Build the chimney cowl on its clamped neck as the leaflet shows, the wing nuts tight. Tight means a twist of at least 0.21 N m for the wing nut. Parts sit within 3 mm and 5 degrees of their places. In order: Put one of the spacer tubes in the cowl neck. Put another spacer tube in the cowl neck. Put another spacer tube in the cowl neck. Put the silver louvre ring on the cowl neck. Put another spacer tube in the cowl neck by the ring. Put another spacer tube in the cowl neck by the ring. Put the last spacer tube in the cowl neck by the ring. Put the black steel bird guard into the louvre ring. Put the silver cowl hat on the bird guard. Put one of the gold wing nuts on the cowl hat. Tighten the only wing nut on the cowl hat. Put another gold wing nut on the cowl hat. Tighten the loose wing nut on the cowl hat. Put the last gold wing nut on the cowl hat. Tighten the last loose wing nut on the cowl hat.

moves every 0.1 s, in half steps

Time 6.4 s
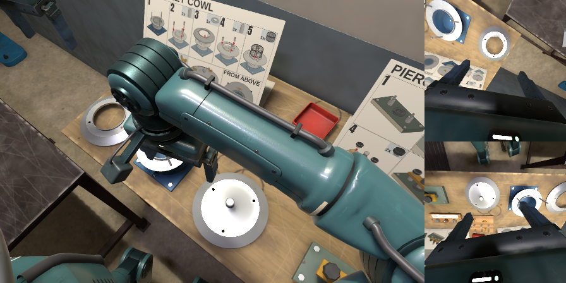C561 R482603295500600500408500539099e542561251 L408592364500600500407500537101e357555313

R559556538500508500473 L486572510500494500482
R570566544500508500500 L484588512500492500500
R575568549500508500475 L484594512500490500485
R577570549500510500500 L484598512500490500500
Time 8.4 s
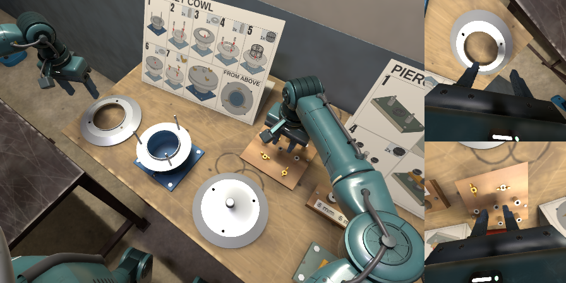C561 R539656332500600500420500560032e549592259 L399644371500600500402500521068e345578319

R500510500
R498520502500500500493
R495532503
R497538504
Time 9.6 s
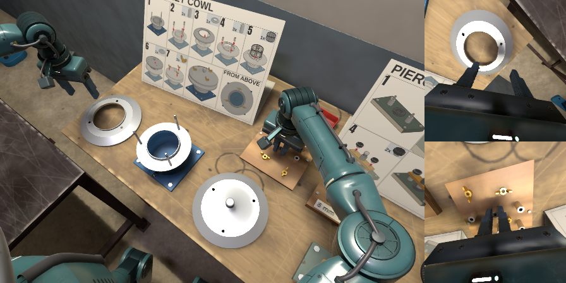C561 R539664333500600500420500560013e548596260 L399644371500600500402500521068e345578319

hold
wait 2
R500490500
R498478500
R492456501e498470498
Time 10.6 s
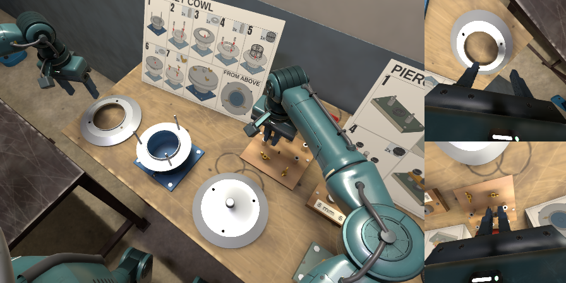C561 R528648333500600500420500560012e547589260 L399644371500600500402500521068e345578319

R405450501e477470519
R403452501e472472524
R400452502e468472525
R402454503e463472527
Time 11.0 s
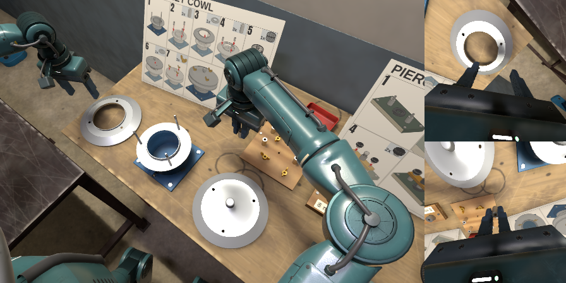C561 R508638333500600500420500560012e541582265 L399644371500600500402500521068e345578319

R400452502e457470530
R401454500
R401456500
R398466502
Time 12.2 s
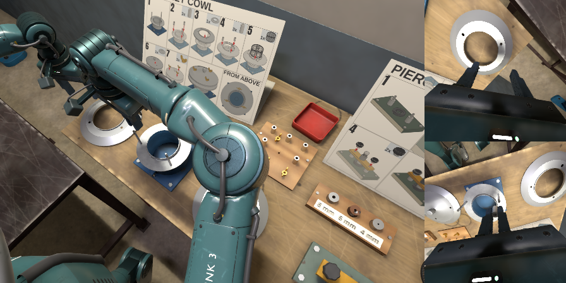C561 R446628333501600499420501560012e503574283 L399644371500600500402500521068e345578319

R472510500
R490506500502500502500
hold
hold
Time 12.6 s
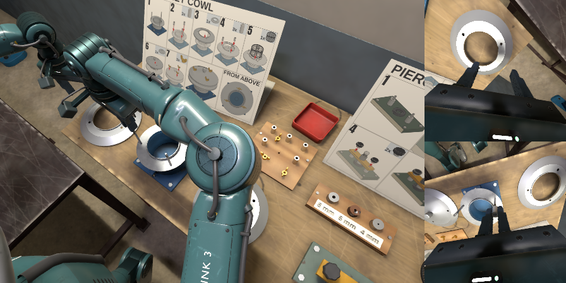C561 R444629333500600500420500560012e500575284 L399644371500600500402500521068e345578319

hold
R500502500
R502506498
R502508498
R502510500
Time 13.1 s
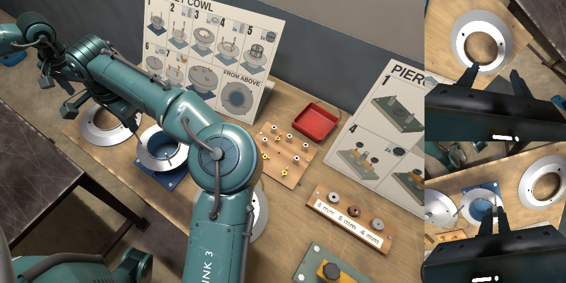C561 R444630333500600500420500561012e501576284 L399644371500600500402500521068e345578319

R500512500
R500512500
R500508500
R500504500
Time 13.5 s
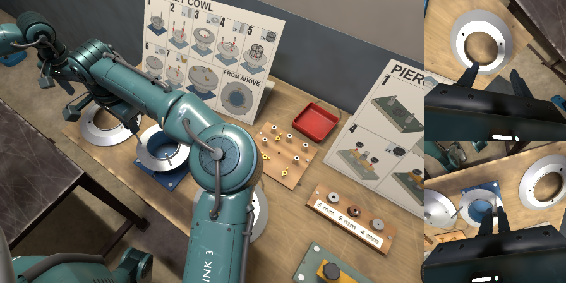C561 R444632333500600500420500560012e501577284 L399644371500600500402500521068e345578319

hold
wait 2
R500512500
R500526500
R500542500
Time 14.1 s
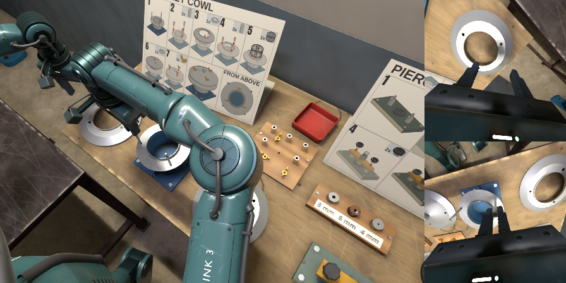C561 R444635333500600500420500560012e501578285 L399644371500600500402500521068e345578319

R500552500
R500554500e499520506
R500546500
R498530500
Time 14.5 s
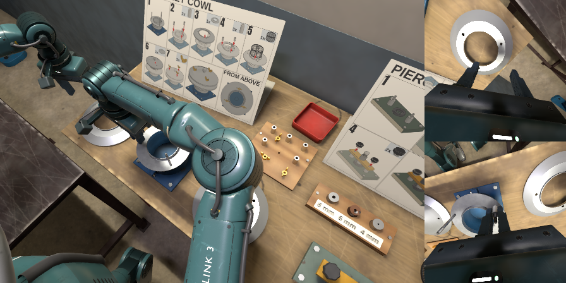C561 R444645333500600500420500560012e502582286 L399644371500600500402500521068e345578319

R500518498500500500512
hold
hold
hold
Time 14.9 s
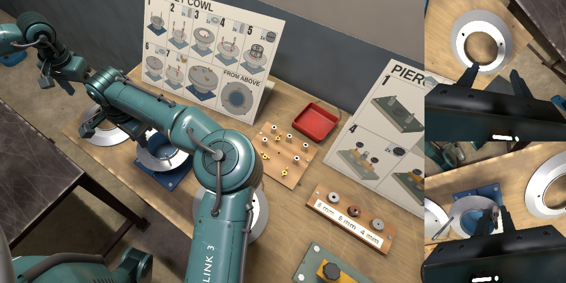C561 R444648333500600500420500560024e502584286 L399644371500600500402500521068e345578319

hold
hold
R500490502
R500476502
R500454500
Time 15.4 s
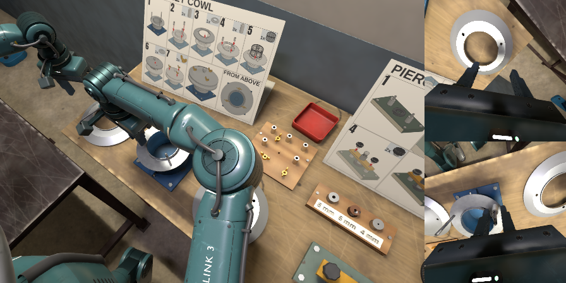C561 R444644333500600500420500560024e502583286 L399644371500600500402500521068e345578319

R506436501
R524432504502500498500
R545442507503500496503
R573464514503500496500e541476482
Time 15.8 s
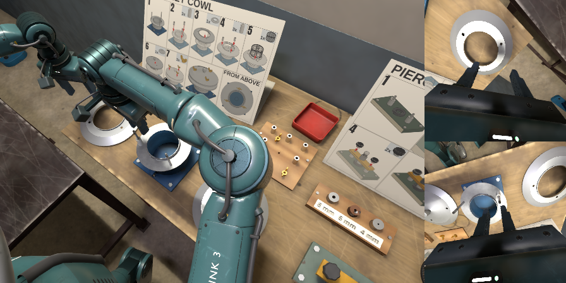C561 R451631334501600502420500560027e505577284 L399644371500600500402500521068e345578319

R592484517505500497503e556484479
R604498519505500495500
R608500519507500495500
R608502519507500495500
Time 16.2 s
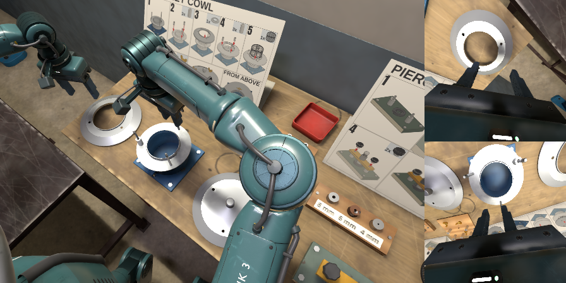C561 R472630338504600506420500560027e517575279 L399644371500600500402500521068e345578319

R608506519505500495503
R604516519505500495500e549506475
R602528518507500495500
R600538518507500495500
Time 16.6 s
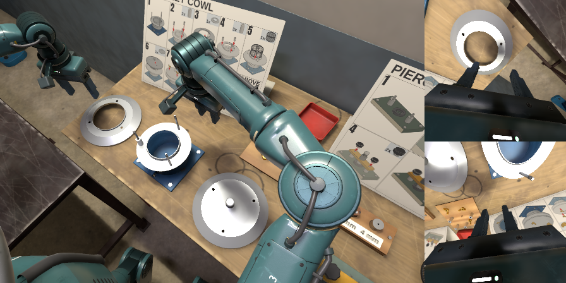C561 R494634342507599510420499560030e528577274 L399644371500600500402500521068e345578319

R598546518505500495500
R598548518505500493500
R596546517507500493500e534524479
R596546517507500495500e529522480
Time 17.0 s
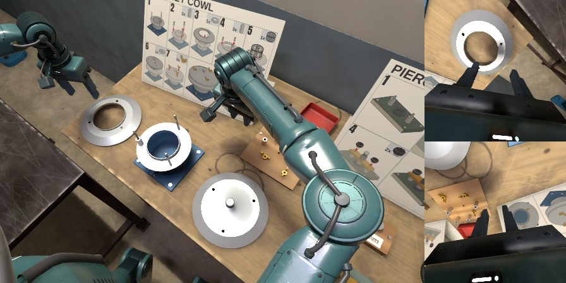C561 R514644346511598514420500560030e536583270 L399644371500600500402500521068e345578319

R598546518507500495500e525524486
R592546517507500495500
R585540516505500495500
R563530510505500497500
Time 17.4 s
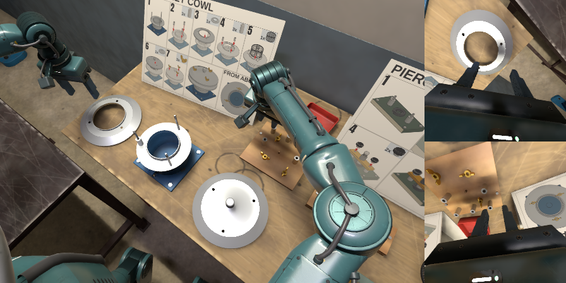C561 R533653350514597518420500560030e540589267 L399644371500600500402500521068e345578319

R541520507
R520510503
hold
hold
hold
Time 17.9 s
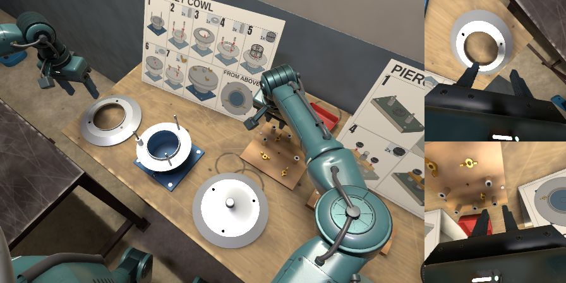C561 R537655350514597519420500560030e541591267 L399644371500600500402500521068e345578319

hold
R500510500500506498495
R500522500500512498491
R498536500500512500500
R500540500500510500500
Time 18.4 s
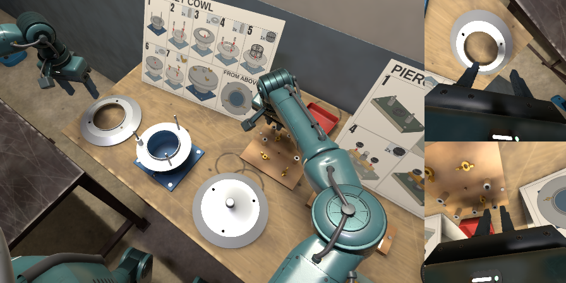C561 R536659350516597518424500565021e541593268 L399644371500600500402500521068e345578319

R500532500500506500500
R500520500
hold
hold
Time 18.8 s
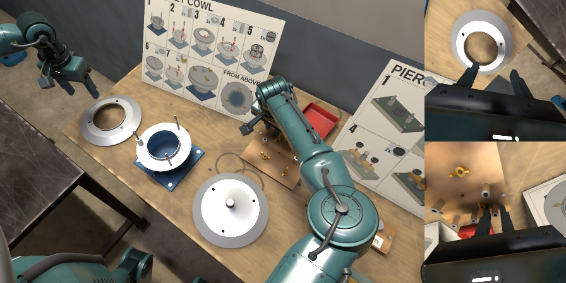C561 R536664350517597518426500567021e540595268 L399644371500600500402500521068e345578319

hold
R500500500500500500487
hold
R500500500
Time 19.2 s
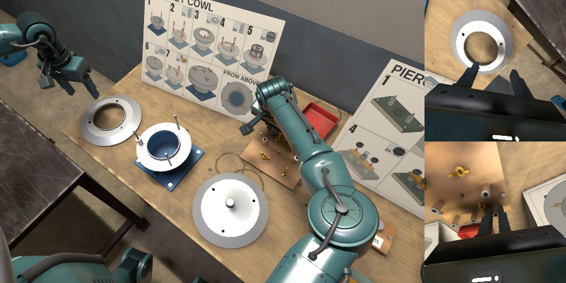C561 R536664350517597518426500567013e540595268 L399644371500600500402500521068e345578319

hold
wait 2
R500488500
R498474500e501482496
R490452496e501466494
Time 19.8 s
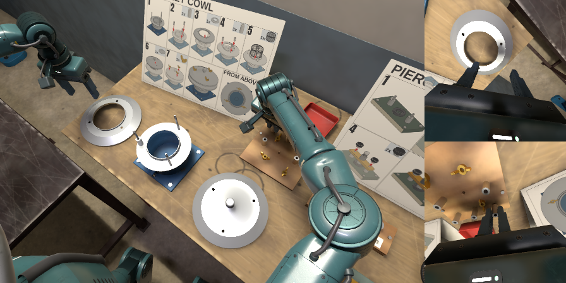C561 R536660350517597518426500567012e540594268 L399644371500600500402500521068e345578319

R477438490
R455432479500498500500
R432438467
R415444460500496500500
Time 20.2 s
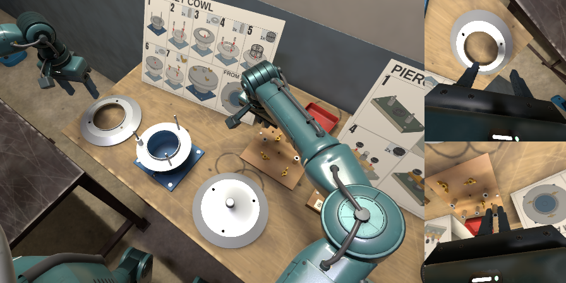C561 R526647345517597519425500566012e542585265 L399644371500600500402500521068e345578319

R405448458
R404450456498496502500e490460496
R404450454498496502500e484456499
R404450454
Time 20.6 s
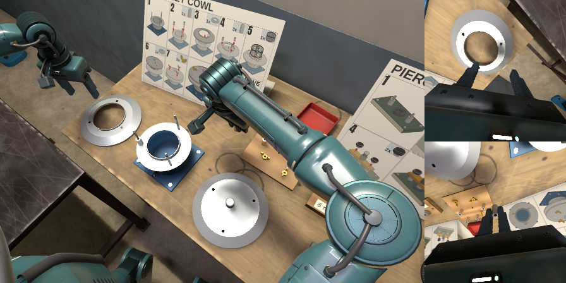C561 R506636336516597519423500564012e540577264 L399644371500600500402500521068e345578319

R402454456500496502500
R402456456
R402460454500496500500
R400470454500496500500e459466516
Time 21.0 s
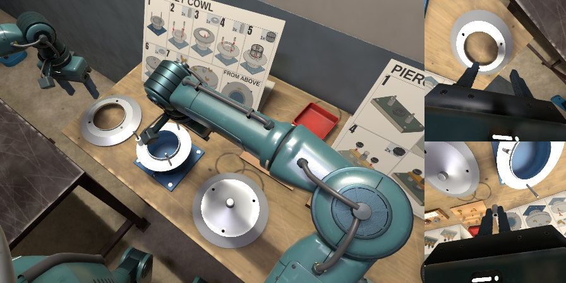C561 R486628326516597520422500562012e534570266 L399644371500600500402500521068e345578319

R400484454
R409498459498498502500
R423508463
R449512476500498502500
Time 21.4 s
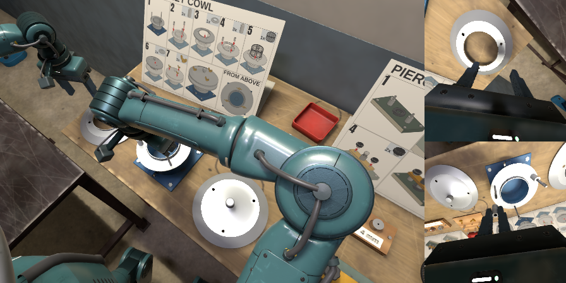C561 R468628318515597519421500561012e525566270 L399644371500600500402500521068e345578319

R474512488
hold
hold
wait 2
R500502500
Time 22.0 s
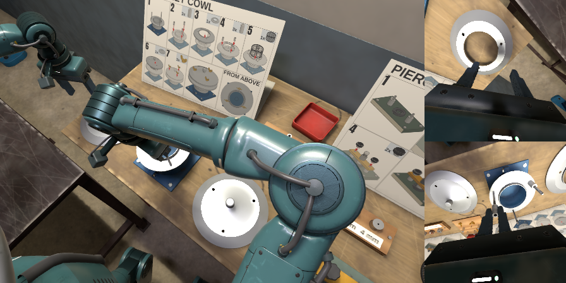C561 R466629317514597519421500561012e524566271 L399644371500600500402500521068e345578319

R500506500
R500510500
R500510500
R500508500500498500500
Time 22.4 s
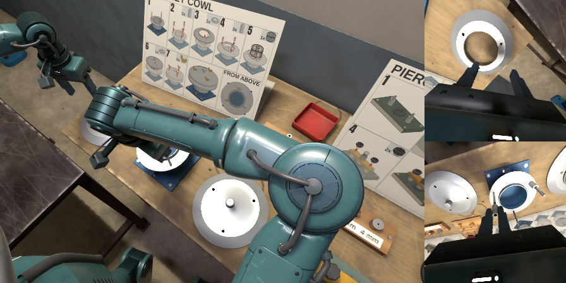C561 R466630317515597519421500561012e524567272 L399644371500600500402500521068e345578319

R500508500
R500508500
hold
hold
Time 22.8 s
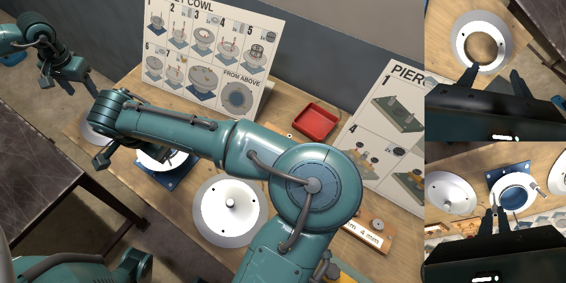C561 R466632317514597519420500560012e524568272 L399644371500600500402500521068e345578319

hold
R500510500
R500524500
R500542498e494512509
R500552500
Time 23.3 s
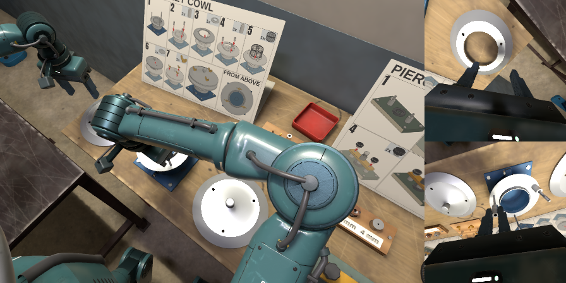C561 R466636317515597519420500560012e524569273 L399644371500600500402500521068e345578319

R498554500
R498548500
R500532498
R500518498500500500511
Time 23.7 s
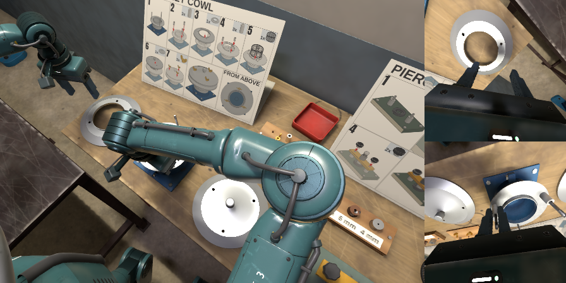C561 R466646317515597520420500560012e523574275 L399644371500600500402500521068e345578319

hold
R500502500
hold
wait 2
R500490500
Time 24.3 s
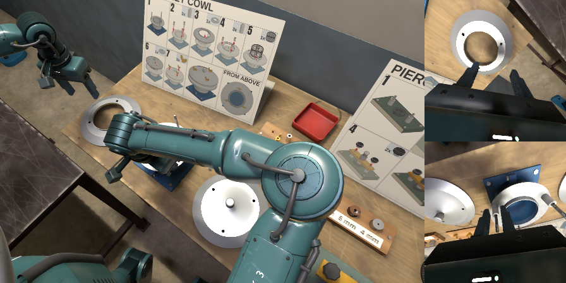C561 R466647317515597519420500560023e523574275 L399644371500600500402500521068e345578319

R500476500
R502452502
R506436503
R523434510498500500500e514470478
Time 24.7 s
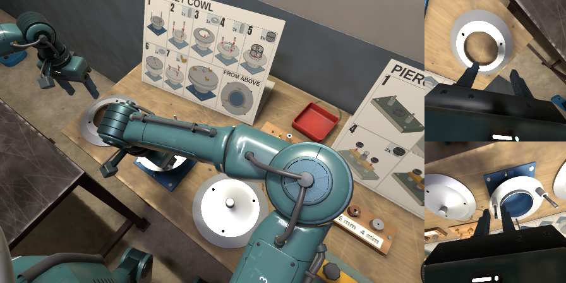C561 R466638317514597519420500560023e524570273 L399644371500600500402500521068e345578319

R542446515496500501503
R567466525493500505500
R586488532493500505504
R596508536493502505500
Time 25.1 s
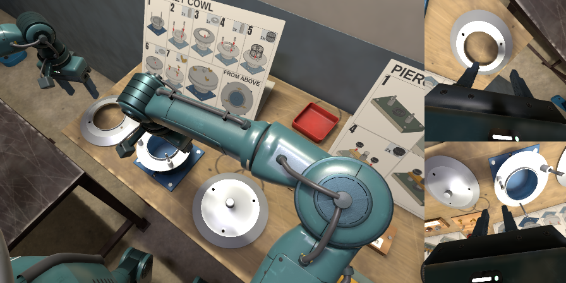C561 R479630322512598516420500560029e532570268 L399644371500600500402500521068e345578319

R594520535493502505500
R592534533491500505500
R590544533491500505503e528534488
R590552533493500505500e524536492
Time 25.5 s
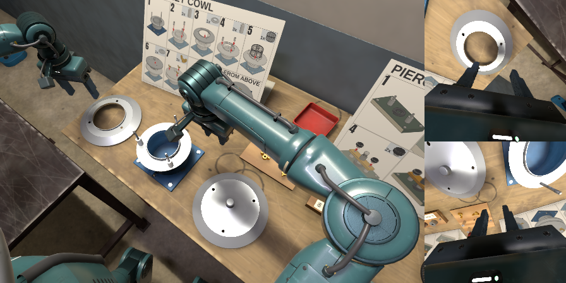C561 R498637329508599509420500560032e540577265 L399644371500600500402500521068e345578319

R588552532493500505500e519538495
R586554530493500505500e514542500
R586552530493500505500e507538505
R582550529493500505500e500536510
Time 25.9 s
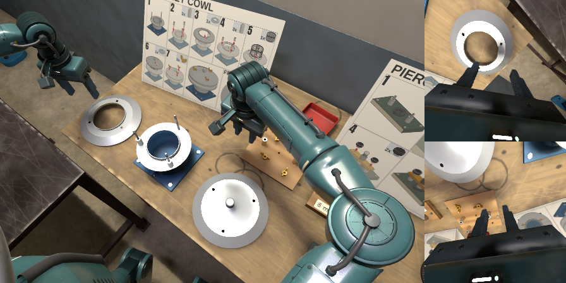C561 R516648335503600504420500560032e543585264 L399644371500600500402500521068e345578319

R573546528493500505500
R553536521495500503500
R536522514498500502500
R517508507
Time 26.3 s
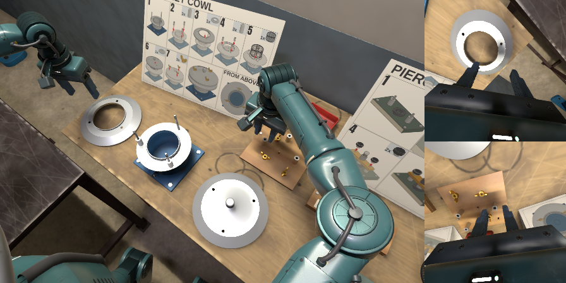C561 R528655340500600500420500560032e542591267 L399644371500600500402500521068e345578319

hold
hold
hold
hold
R500512500500500500493
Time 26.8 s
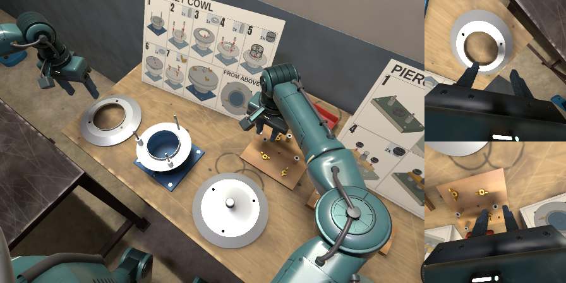C561 R529655340500600500420500560032e541591267 L399644371500600500402500521068e345578319

R500524500500500500489
R500538500
R500540500
R498532500
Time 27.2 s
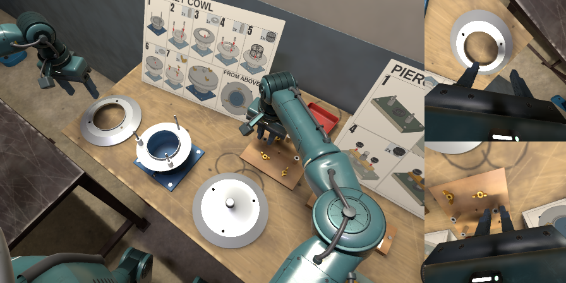C561 R529662340500600500420500560021e541595267 L399644371500600500402500521068e345578319

R500518502
R500508500
hold
hold
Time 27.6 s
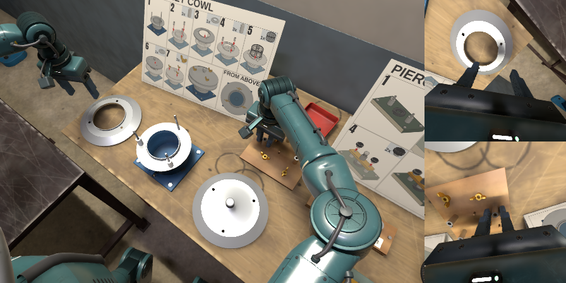C561 R529665340500600500420500560021e541596268 L399644371500600500402500521068e345578319

R500500500500500500487
hold
hold
hold
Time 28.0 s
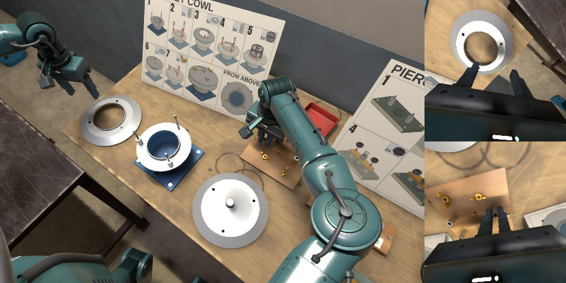C561 R529665340500600500420500560012e541596268 L399644371500600500402500521068e345578319

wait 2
R500488500
R500476500
R492454501e498470500
R481440503
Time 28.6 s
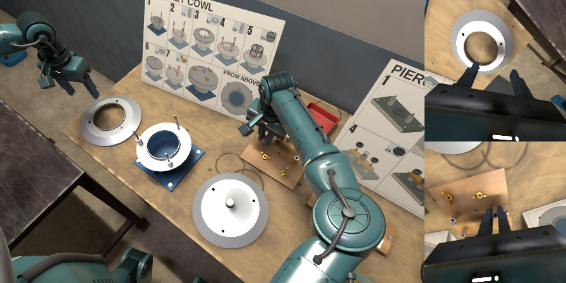C561 R528660340500600500420500560012e541594267 L399644371500600500402500521068e345578319

R457430505
R435434504
R418438505
R408444505
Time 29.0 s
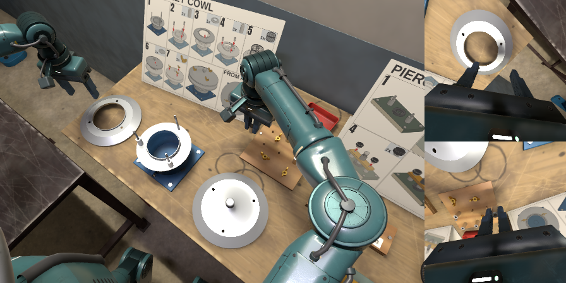C561 R516646341501600500420500560012e538586269 L399644371500600500402500521068e345578319

R406446507e457468528
R404446507e453466525
R404446507e449468526
R404448507e445472526
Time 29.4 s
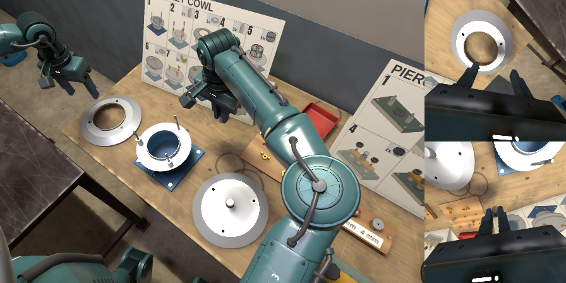C561 R496635342501600500420501560012e528580275 L399644371500600500402500521068e345578319

R402456507500502502500e441478527
R402466507e437484526
R410484506e441492525
R424500506e450500520
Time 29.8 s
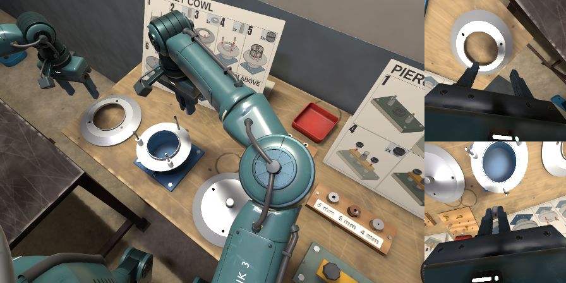C561 R476627344500600500421500561012e515576280 L399644371500600500402500521068e345578319

R451510504
R475512502
R492506501
hold
